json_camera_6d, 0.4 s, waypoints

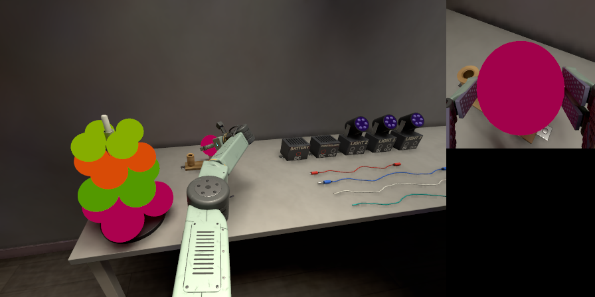R -56 -15 968, -54 13 83, 77 -32 55, 92. Base. Head -9 30. Camera 586, 0 -87 -50
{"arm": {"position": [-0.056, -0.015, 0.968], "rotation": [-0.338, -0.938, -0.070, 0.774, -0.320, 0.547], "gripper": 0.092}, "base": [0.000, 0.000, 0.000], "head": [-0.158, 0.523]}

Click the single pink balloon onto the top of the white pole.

{"arm": {"position": [-0.063, -0.080, 0.923], "rotation": [-0.332, -0.941, -0.066, 0.782, -0.314, 0.539], "gripper": 0.090}, "base": [0.000, 0.000, 0.000], "head": [-0.157, 0.524]}
